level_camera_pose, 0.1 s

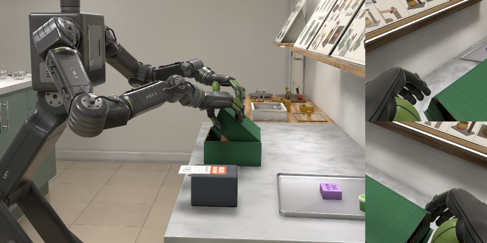R 141 275 1647, 40 83 38, 88 -46 10, 44, tips 15 17 125, 21 76 125, 4 76 125, -12 76 122, -27 78 110. L 169 254 1897, 27 85 -46, -80 46 38, 47, tips 15 -15 125, 21 -77 125, 4 -77 125, -12 -76 121, -28 -78 109. Base. Camera 415, 0 17 99, 100 0 0
R535569662540583538588454510044t500500500i500500500m500500500r500500500l500500500 L542564724527585454420546538047t500500500i500500500m500500500r500500500l500500500 B500500500

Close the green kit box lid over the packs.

R535569662539584538588454510042t502501500i500498500m500499500 L539555725533585460418547533047i500499500m500499500r500497500l500498500
